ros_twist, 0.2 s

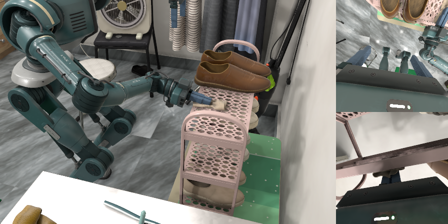R 607 -88 785, 98 -3 -19, 3 100 0, 3. L 441 127 986, 0 0 -100, 0 -100 0, 110. Camera 744 -1042 1452, -23 77 -60, 96 28 0

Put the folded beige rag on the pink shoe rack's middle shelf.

right_twist: {linear: {x: -0.007, y: -0.003, z: 0.057}, angular: {x: 0.00, y: 0.00, z: 0.00}}
right_gripper: {position: 0.000}
left_twist: {linear: {x: 0.000, y: 0.000, z: 0.000}, angular: {x: 0.00, y: 0.00, z: 0.00}}
left_gripper: {position: 0.110}
